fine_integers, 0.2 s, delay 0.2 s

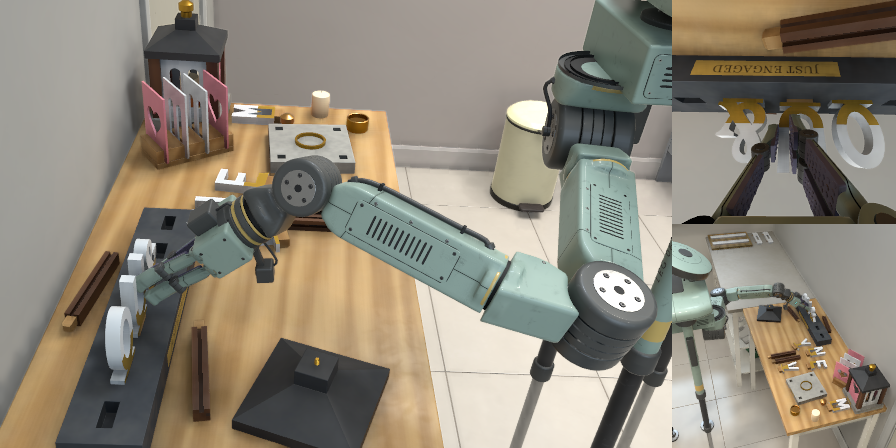R 835 209 899, 78 -3 -63, 3 100 -1, 12. Base. Camera 673 947 1489, -7 -83 -55, -100 4 7
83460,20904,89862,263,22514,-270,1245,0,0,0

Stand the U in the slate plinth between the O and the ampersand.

83467,20906,89228,268,22546,-257,0,-5,-2,0
